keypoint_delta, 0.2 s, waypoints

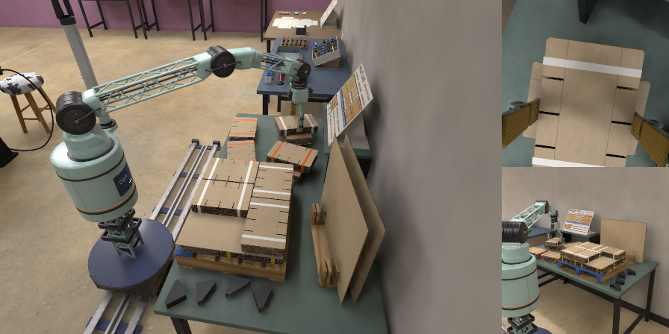R 251 953 1597, 0 100 0, 15 0 -99, 151. Base. Camera 1055, -2 63 78, 100 3 0

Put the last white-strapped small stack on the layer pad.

R500498500502499490498499510 B500500500
